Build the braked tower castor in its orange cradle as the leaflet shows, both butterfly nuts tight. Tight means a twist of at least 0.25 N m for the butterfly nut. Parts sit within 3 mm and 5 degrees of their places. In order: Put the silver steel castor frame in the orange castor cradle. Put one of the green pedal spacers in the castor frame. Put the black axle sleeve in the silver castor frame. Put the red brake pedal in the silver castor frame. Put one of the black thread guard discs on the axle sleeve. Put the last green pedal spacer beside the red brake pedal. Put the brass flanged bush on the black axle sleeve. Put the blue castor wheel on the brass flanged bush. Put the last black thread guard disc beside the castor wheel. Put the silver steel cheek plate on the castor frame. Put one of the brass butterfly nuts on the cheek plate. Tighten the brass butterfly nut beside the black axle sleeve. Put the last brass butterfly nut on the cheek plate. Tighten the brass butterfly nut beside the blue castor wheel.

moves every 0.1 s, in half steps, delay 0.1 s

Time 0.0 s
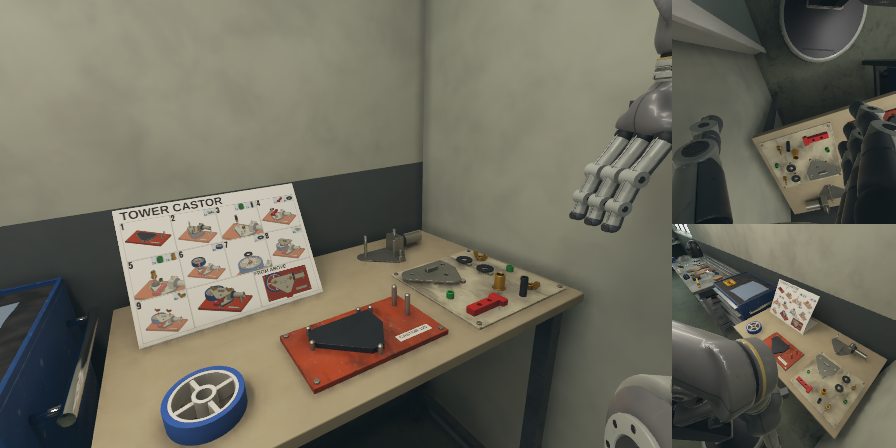C518 R620536376500600500400500491152t500408676i530590678m500590678r470590678e569457292

hold
B504500500
B516500500
B531500500
B543500499
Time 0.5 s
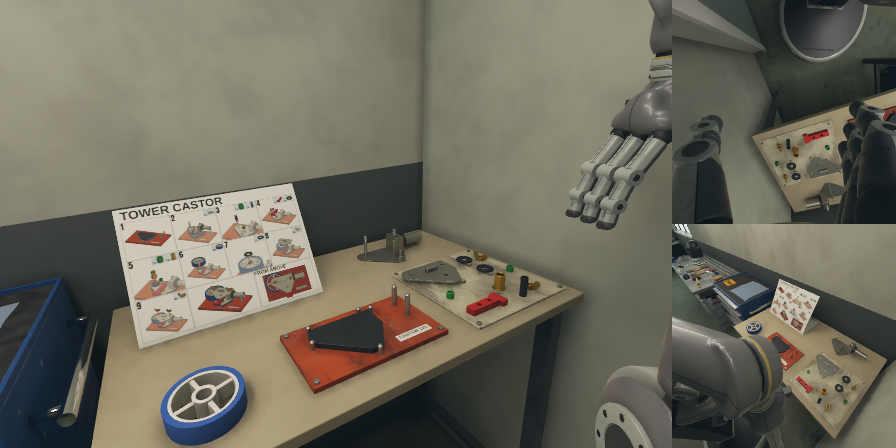C518 R619536383500600500400500491152t500408676i530590678m500590678r470590678e569457298

B552500499
B556500500
B555500500
B549500499
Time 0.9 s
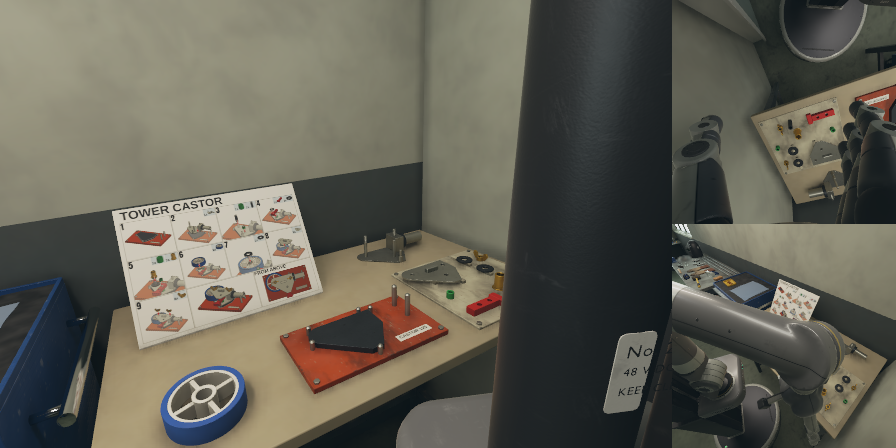C518 R617536407500600500400500491152t500408676i530590678m500590678r470590678e566457322

B540500499
B527500500
B512500500
hold
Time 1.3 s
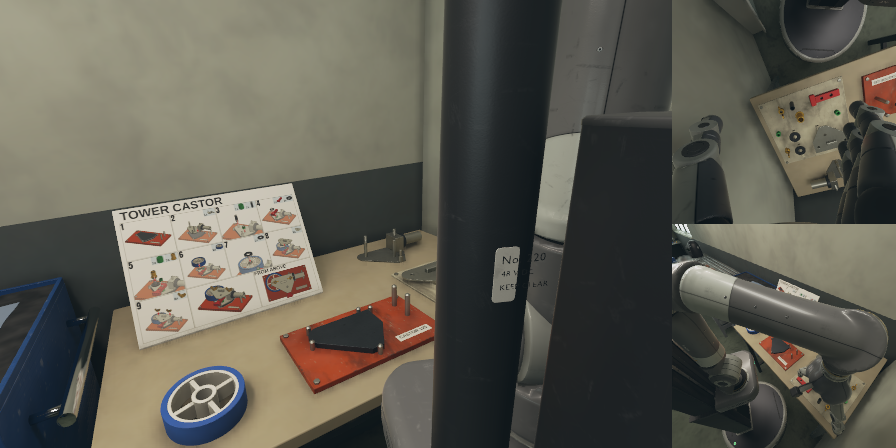C518 R616536419500600499400500491152t500408676i530590678m500590678r470590678e565457335

hold
hold
hold
hold
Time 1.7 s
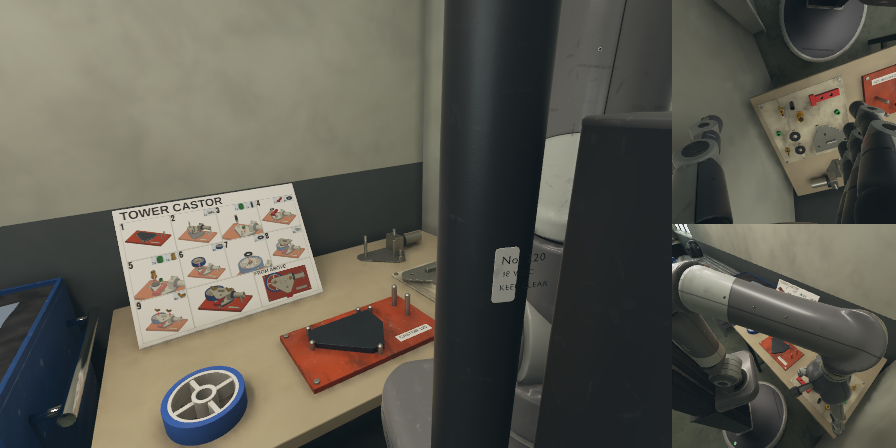C518 R616536419500600500400500491152t500408676i530590678m500590678r470590678e565457334

hold
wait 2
Ri500505498r500505498
Ri500516492r500516492
Ri500522488r500522488
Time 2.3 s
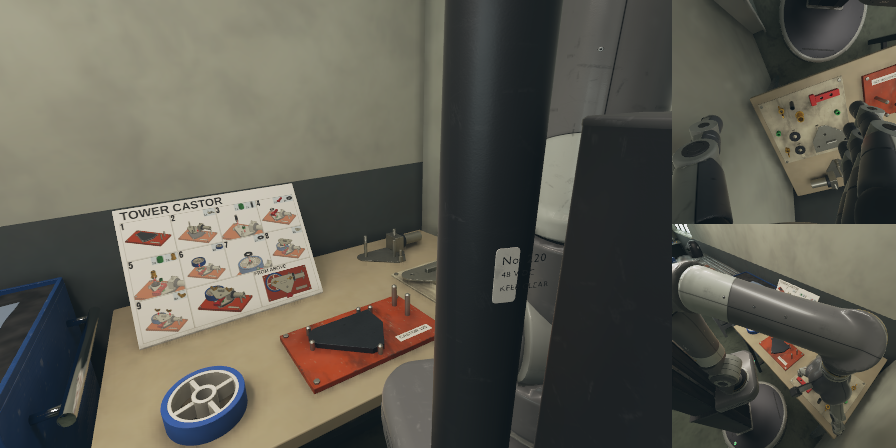C518 R616536419500600500400500491152t500408676i530592677m500590678r470592677e565457334

Ri500523486r500523486
Ri500516489r500516489
Ri500513490r500513490
Ri500509493r500509493
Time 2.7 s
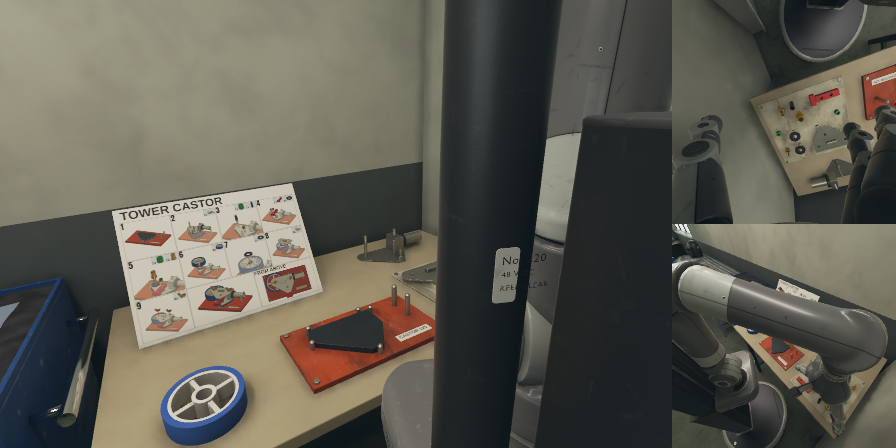C518 R616536419500600500400500491152t500407676i530617663m500590678r470617663e565457334

hold
R499500502500502500500t500504500m500497500
R486504517500518500500t500512500m500489500
R470510538500536500500m500488500
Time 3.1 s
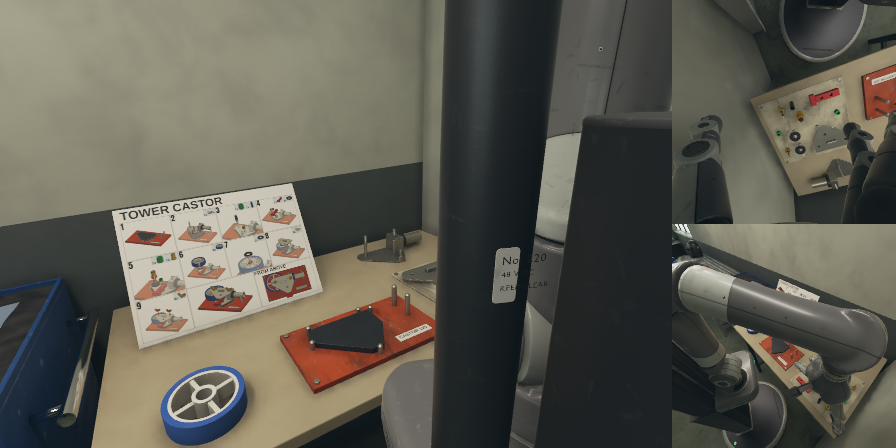C518 R616536419500600500400500494152t500410676i530625657m500588678r470625657e565457335

R462518552500554500500t500510499m500489499
R457522557500568500500t500508499m500490499
R457522558500574500500t500507500m500489500
R456522560501576498500t500507500m500488500
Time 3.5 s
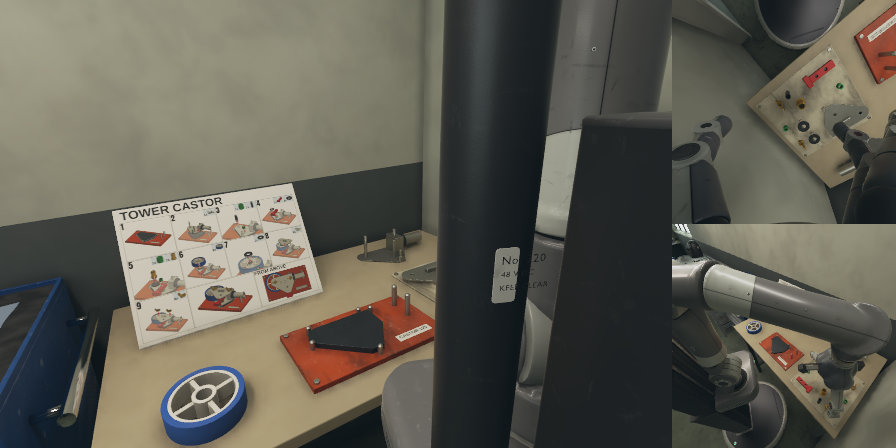C518 R607540431500600499407500538127t500422676i530625657m500573678r470625657e566458344

R455524557501576498500t500507500m500488500
R455524557502576501500t500507500m500488500
R457522558502576501500t500508500m500488500
R456522560500574500500t500508500m500488500
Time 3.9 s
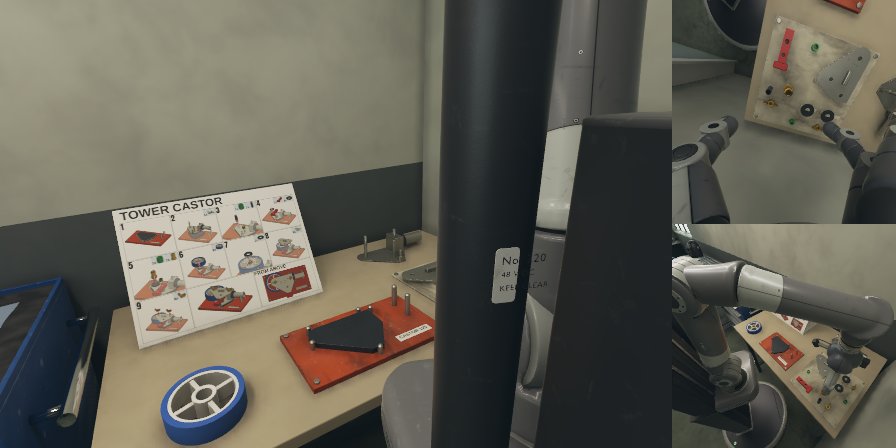C518 R598545443500600499444501583105t500430676i530625657m500559678r470625657e566459354

R454524559500574500500t500509500m500488500
R455524557503574499500t500509500m500495500
R457522558503574499500t500510500m500495500
R457522558502576501500t500510500m500497500
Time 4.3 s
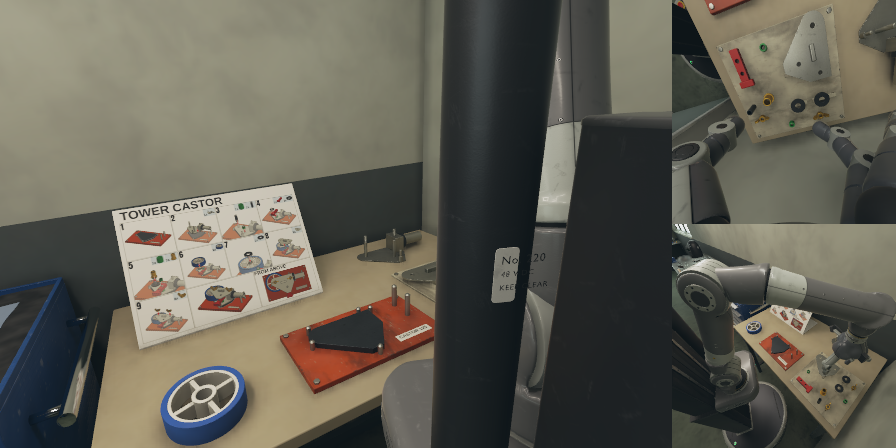C518 R588550457500600498499502600085t500439676i530625657m500547678r470625657e564463365

R457524558502576501500t500510500
R457524558502576501500t500509500
R457522558502574501500t500501500m500495500
R457524558500574500500t500507499i500496503m500485498r500496503
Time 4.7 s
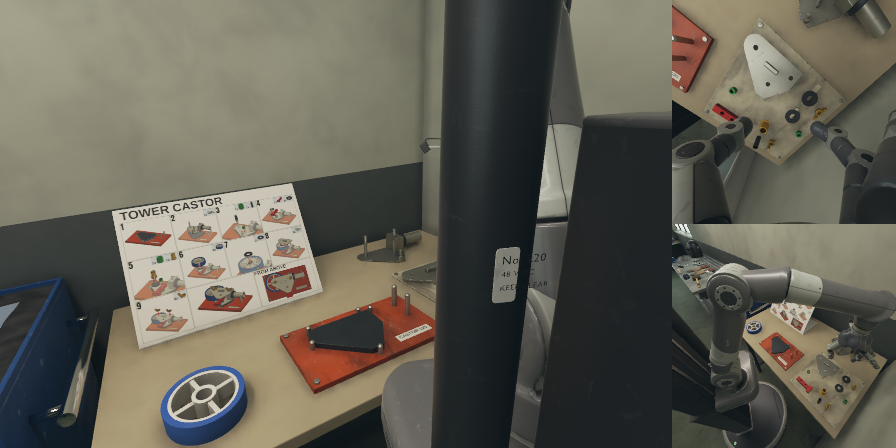C518 R578555470499600498555502583072t500449676i530625657m500545678r470625657e560468377

R457524557502576501500t500501500i500500499m500499500r500500499
R457524558503576499500t500510499i500497502m500491499r500497502
R457522557503574499500t500502500i500503498m500508501r500503498
R455522557502574501500
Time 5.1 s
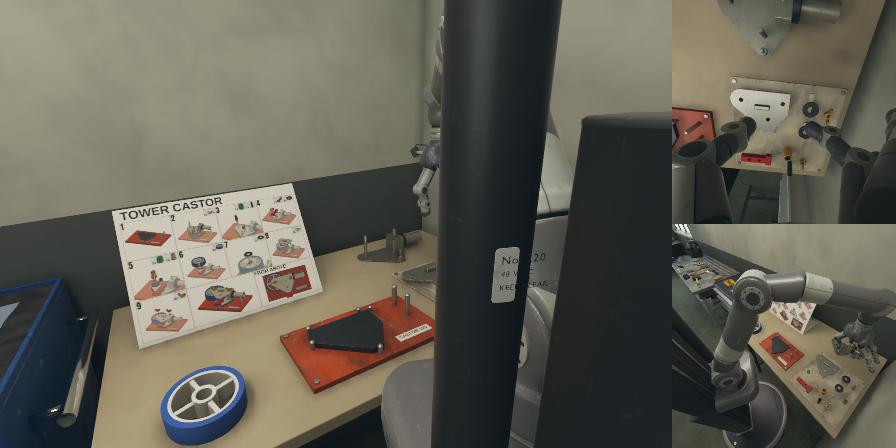C518 R568561483499600499592502539059t500454676i530622658m500537677r470622658e554475389

R457522558502574501500
R457524558502576501500
R457524558502576501500
R457524557502574501500
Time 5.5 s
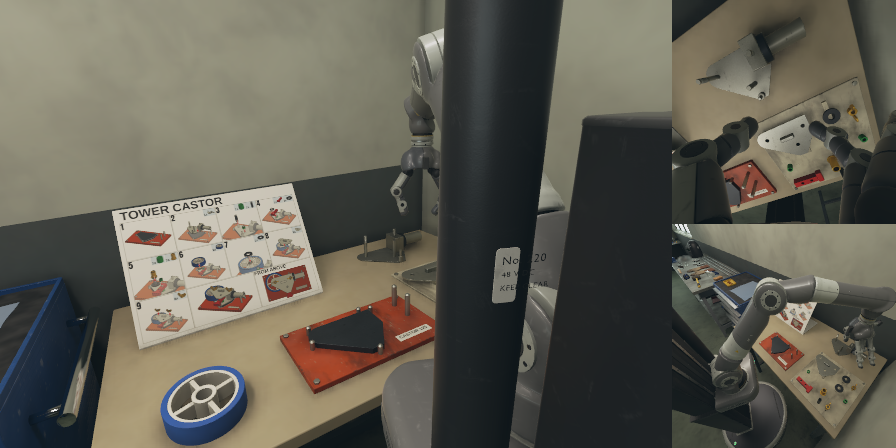C518 R558566495498600500598502481066t500454676i530625657m500543678r470625657e547485400

R457524557502574501500
R457524558503574499500
R458526555503572499500
R462528548502568501500
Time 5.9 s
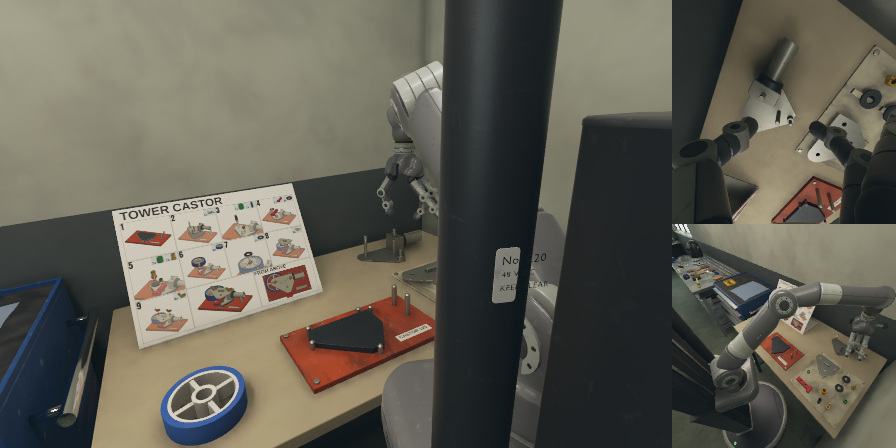C518 R549571508499600501572502431066t500454676i530624657m500544678r470624657e541499410

R476532530502550501500
R492534514502528501500
R498520504502512501500
R502506501
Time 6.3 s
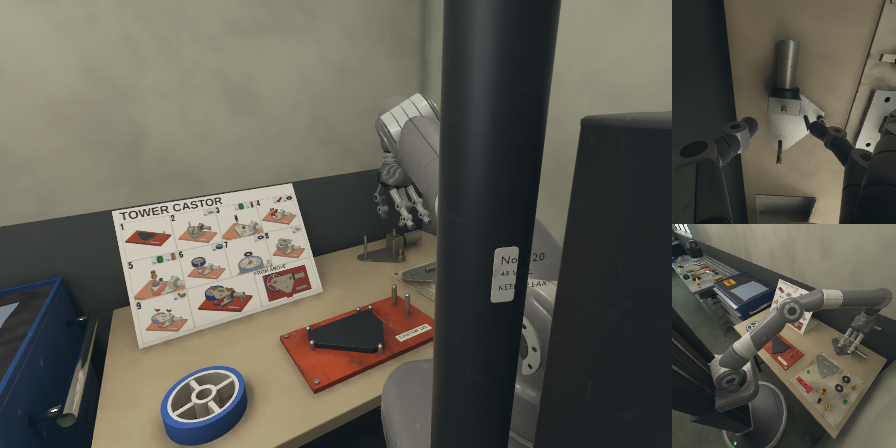C518 R544578514499600502546502411066t500454676i530624657m500544678r470624657e539506414

R500500500502500501500
hold
hold
R500520500
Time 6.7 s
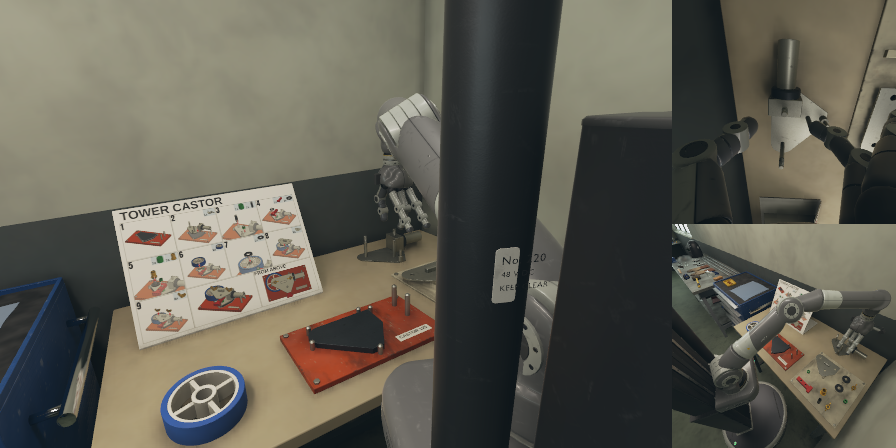C518 R544578514498600502545503411066t500454676i530624657m500544678r470624657e539505414

R500542500
R498552499
R498548499
R499540497
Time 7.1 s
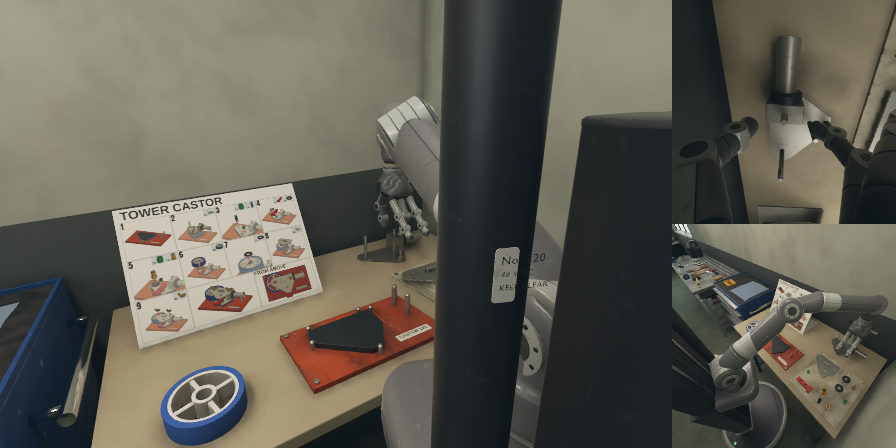C518 R544587514498600502545503411066t500454676i530624657m500544678r470624657e537507415

R499536497
R498528499
R498522499
hold
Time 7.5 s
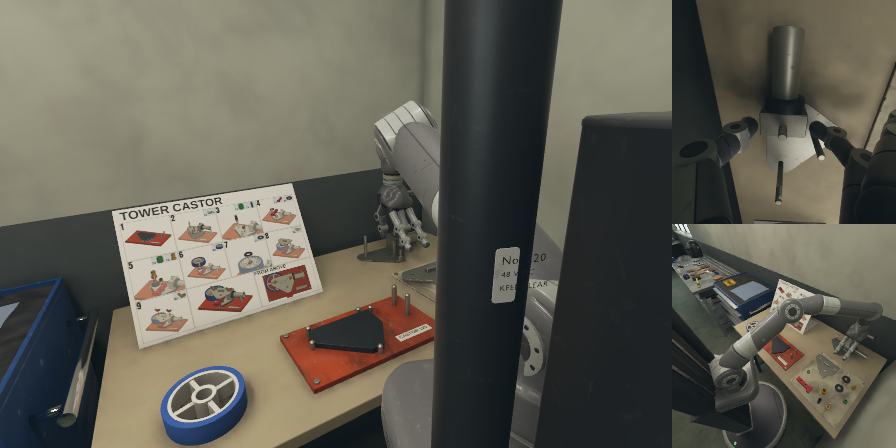C518 R544594514499600502545503411066t500454676i530624657m500544678r470624657e536509415

R500502500
hold
hold
Rt500504500m500496500
Rt500512500m500488500
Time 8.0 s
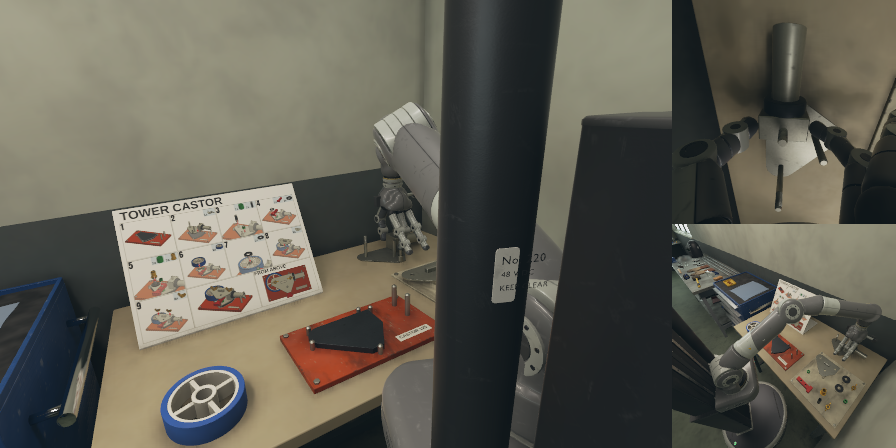C518 R544595514499600502545503411065t500454676i530624657m500543678r470624657e536509415

Rt500512500m500488500
Rt500503499m500496499
Rt500509498i500498502m500487496r500498502
R500500500500502500500t500517495i500494505m500473491r500494505
Rt500523493i500491508m500466488r500491508
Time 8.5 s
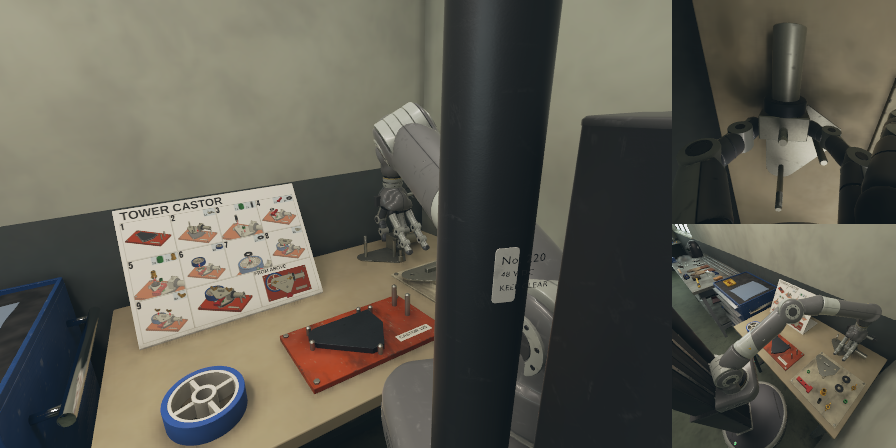C518 R544595514499600502545503411051t500461676i530624658m500536678r470624658e536509415

Ri500491507r500491507
Rt500524493i500492506m500465488r500492506
Ri500492506r500492506
Ri500492505r500492505
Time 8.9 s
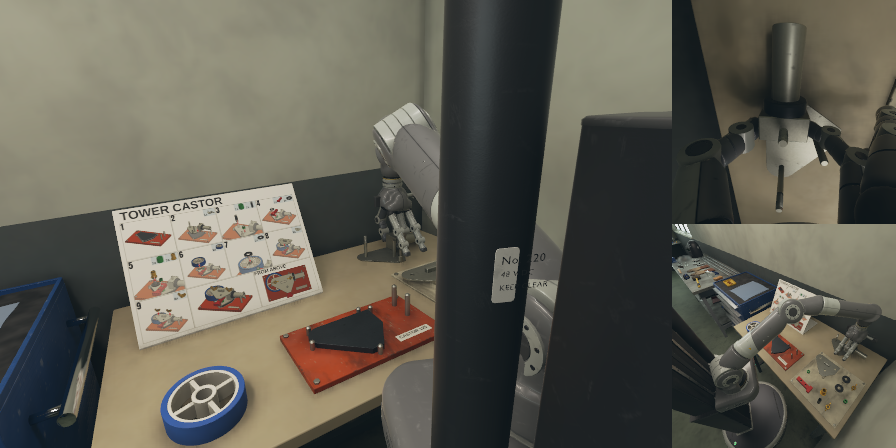C518 R544596514499600502545503411049t500462675i530613666m500535677r470613666e536509415

Ri500493505r500493505
hold
Ri500496502r500496502
R500496500i500501499r500501499
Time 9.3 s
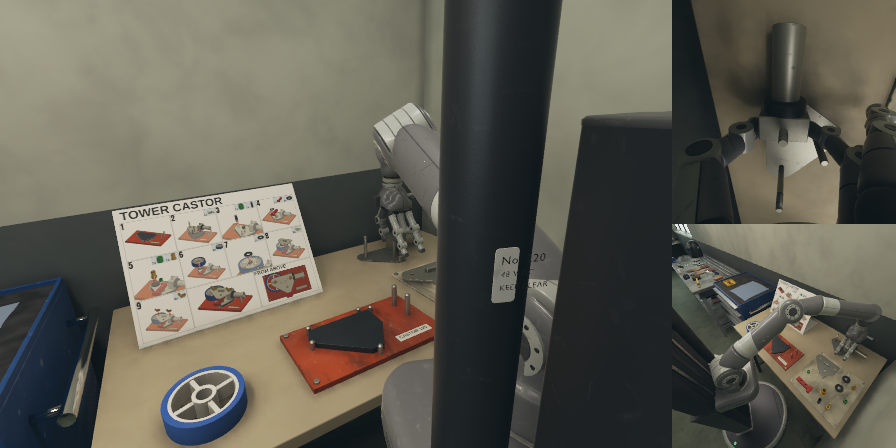C518 R544596514499600502545503411049t500462675i530606671m500535677r470606671e536509415

hold
Ri500498501r500498501
hold
hold
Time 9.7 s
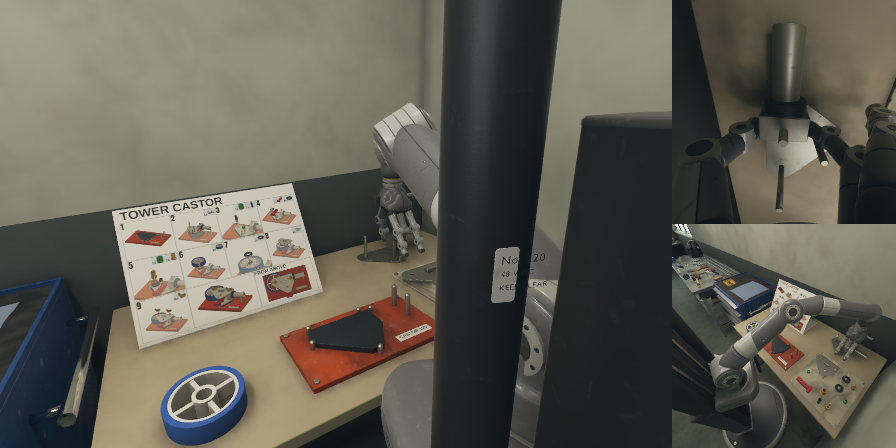C518 R544595514499600502545503411049t500462675i530605672m500535677r470605672e536509415

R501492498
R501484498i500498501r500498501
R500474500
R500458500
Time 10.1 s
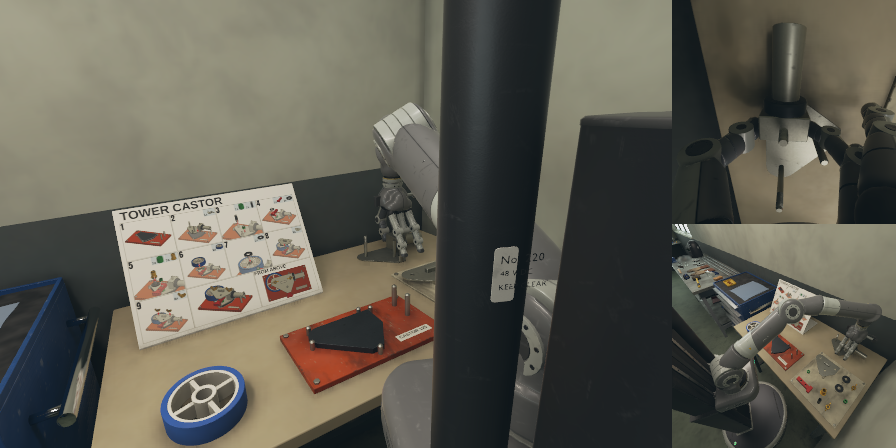C518 R544595514499600502544502410049t500463675i530602674m500535678r470602674e536508415

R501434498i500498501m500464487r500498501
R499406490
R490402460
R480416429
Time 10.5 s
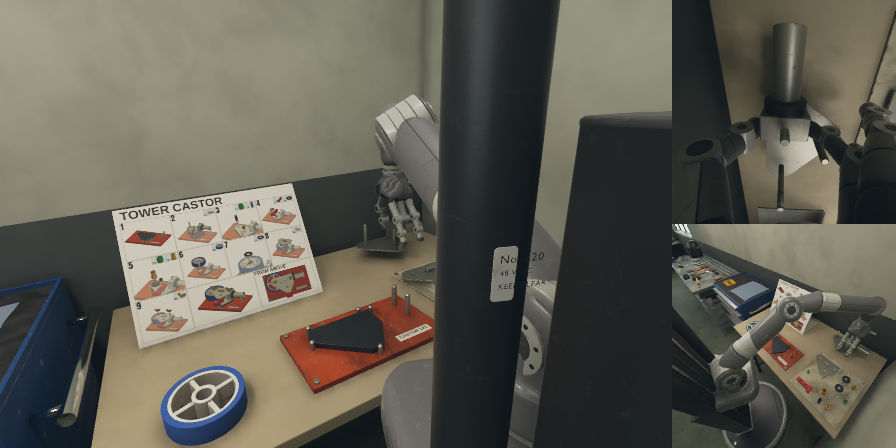C518 R544580513498600503544503410049t500463675i530600674m500535678r470600674e536500410

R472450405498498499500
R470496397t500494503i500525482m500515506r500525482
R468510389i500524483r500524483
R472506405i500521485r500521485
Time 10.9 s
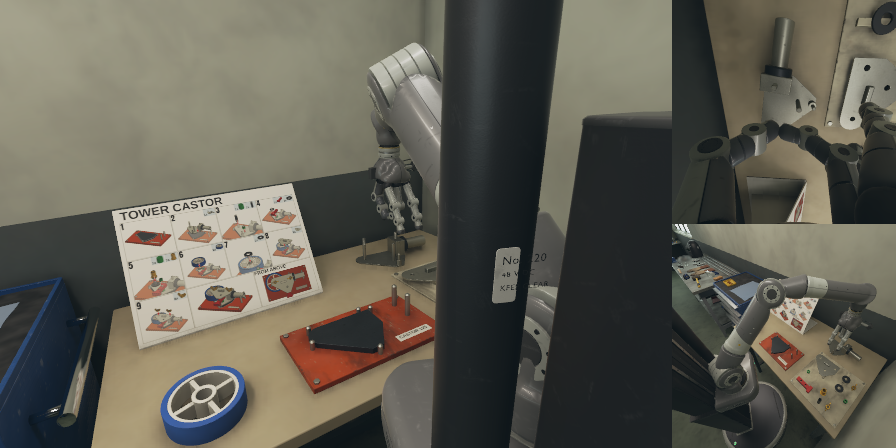C518 R537572492498600504545504411012t500478672i530611668m500513673r470611668e531482390

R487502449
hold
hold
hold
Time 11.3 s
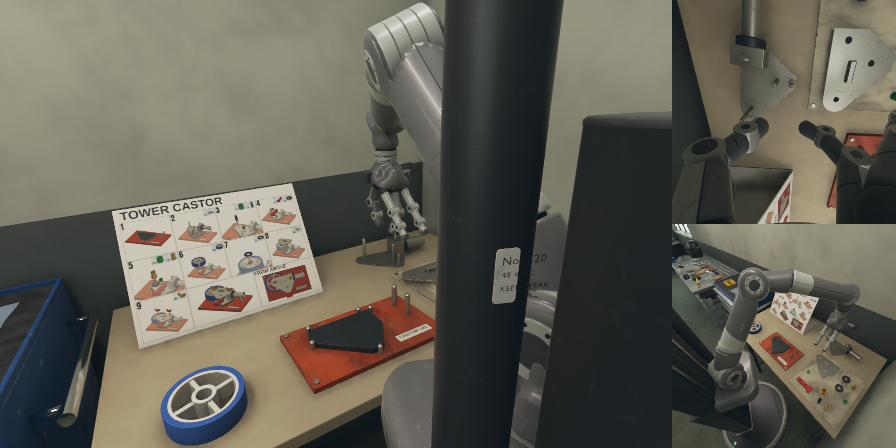C518 R535572483499600503545503411039t500468676i530625657m500530678r470625657e530478385

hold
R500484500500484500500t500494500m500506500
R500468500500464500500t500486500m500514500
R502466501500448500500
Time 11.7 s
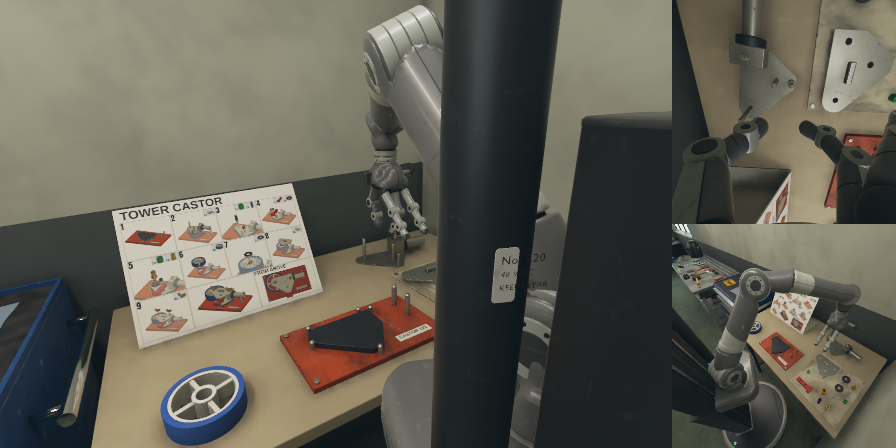C518 R534569483498600503553503415044t500465676i530625657m500533678r470625657e532477385

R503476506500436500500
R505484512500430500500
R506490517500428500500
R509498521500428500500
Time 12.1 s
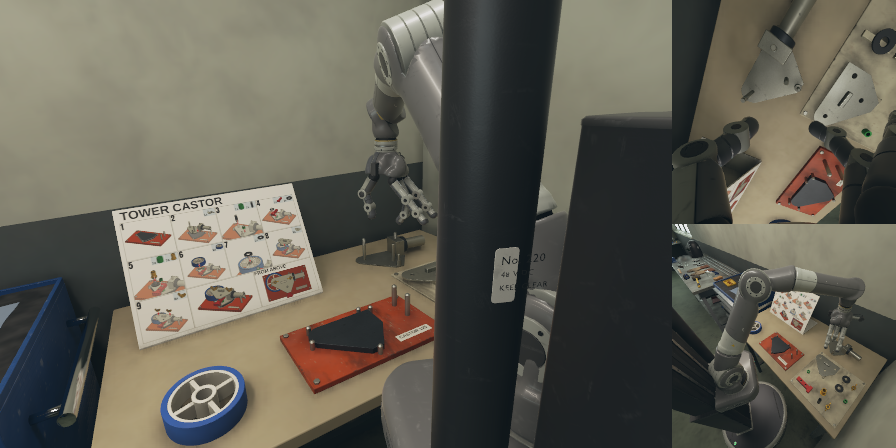C518 R535564484498600502587503451065t500455676i530625657m500543678r470625657e537477387

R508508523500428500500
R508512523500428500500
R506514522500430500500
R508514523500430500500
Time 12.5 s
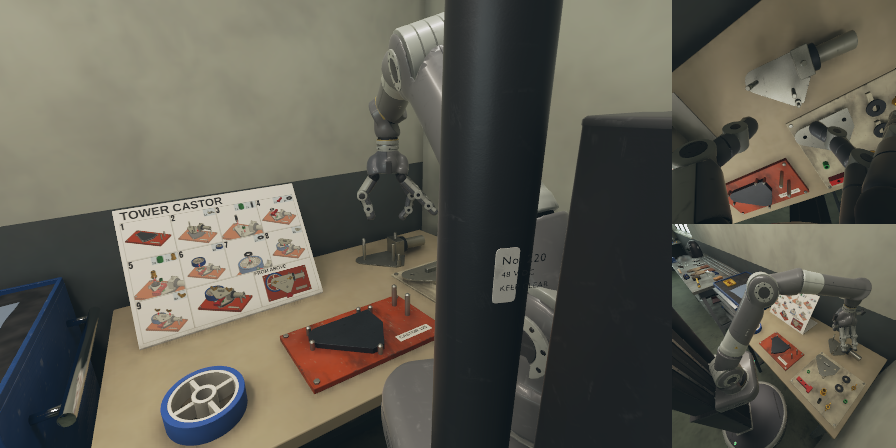C518 R537566489498600500600502505066t500454676i530625657m500544678r470625657e541480393

R507514520500430500500
R507514520500430500500
R507512520500428500500
R508512523500428500500
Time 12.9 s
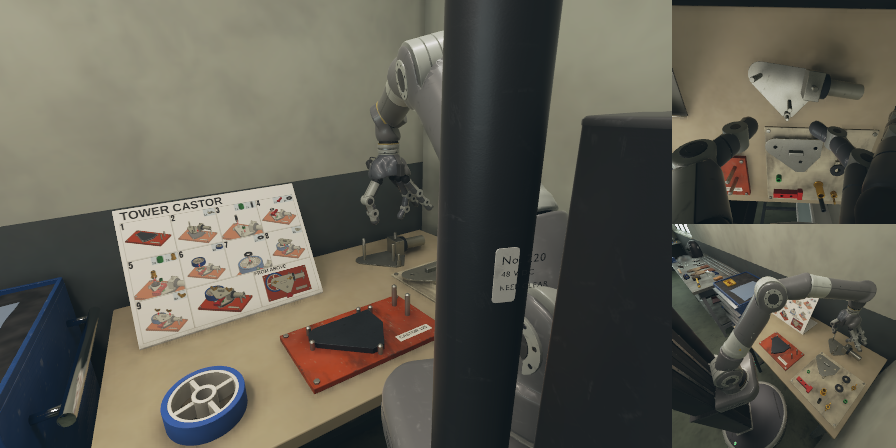C518 R539569494498600498582502557066t500454676i530625657m500544678r470625657e545484399

R508512523500430500500
R507514520500430500500
R507514520502428501500
R506514522502428501500
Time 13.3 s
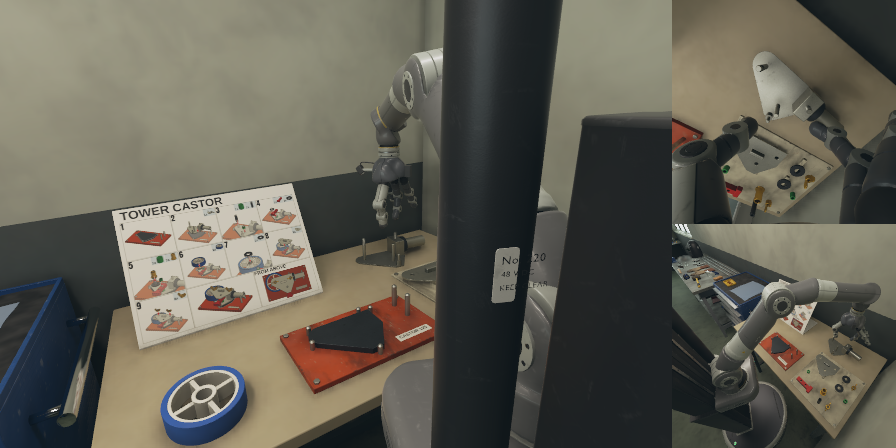C518 R540572499499600497540503592066t500454676i530625657m500544678r470625657e548489404

R506514522500430500500
R506514522500430500500
R507514520500432500500
R510516519500448500500
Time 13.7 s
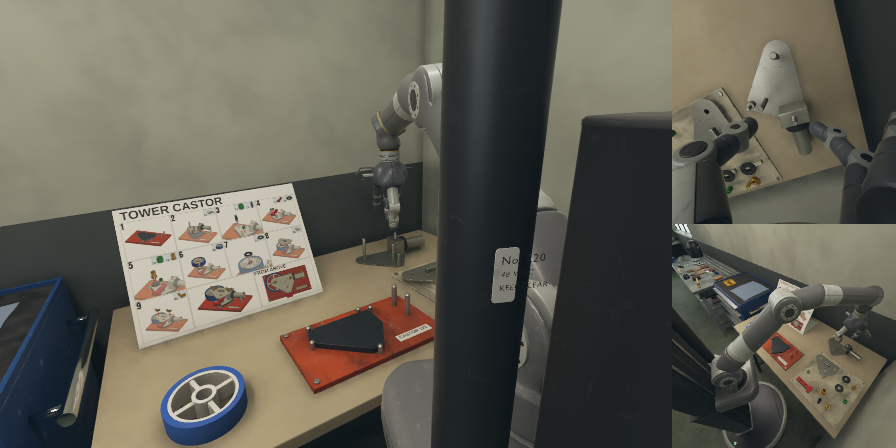C518 R542575504500600497486503599066t500454676i530625657m500544678r470625657e551493409

R506516517500466500500
R503510511500484500500
hold
hold
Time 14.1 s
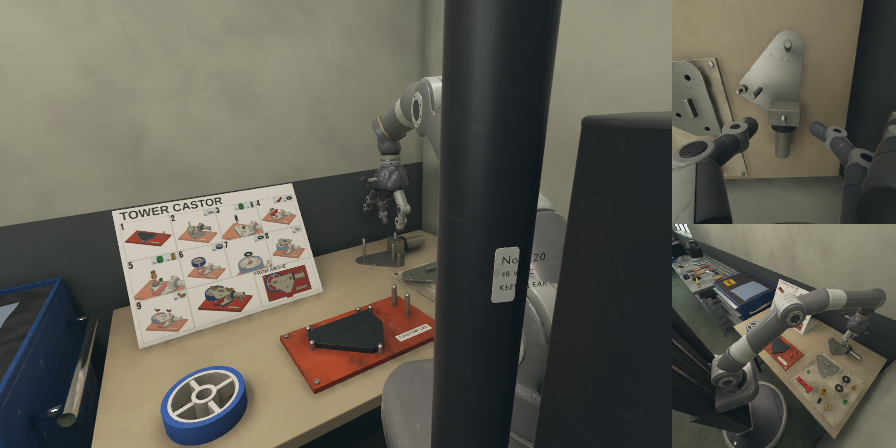C518 R543578507501600497464503593066t500454676i530625657m500544678r470625657e552497411

R500500500
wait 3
R500502500
hold
hold
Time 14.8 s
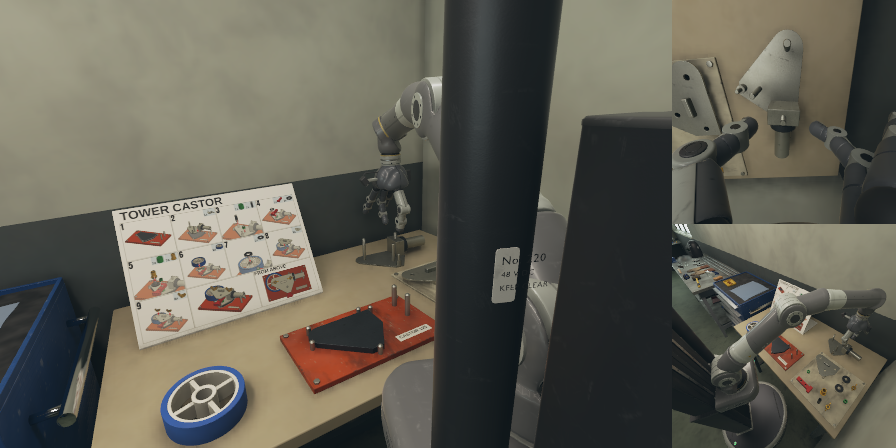C518 R543578507501600497465503593066t500454676i530625657m500544678r470625657e552497411

hold
R500520500
R501542498
R501552498500498500500
